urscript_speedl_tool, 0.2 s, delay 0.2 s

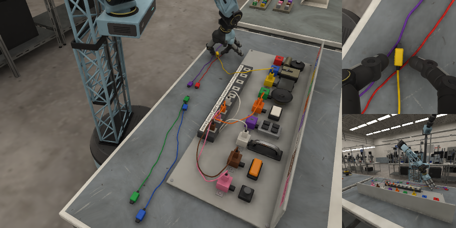R 263 740 1278, -4 93 37, 100 1 7, 31, tips 0 -28 176, 30 125 157, 0 26 178, -30 124 157. Base. Camera 773, 0 69 72, 100 0 0

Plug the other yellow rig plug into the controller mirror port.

speedl(in_tool([-0.005, 0.002, 0.011, 0.00, 0.00, 0.00]), a=5)
rq_move(202)
set_thumb([0.000, 0.000, 0.000])
set_index([0.000, 0.000, 0.000])
set_middle([0.000, 0.000, 0.000])
set_ring([0.000, 0.000, 0.000])
set_base([0.000, 0.000, 0.00])
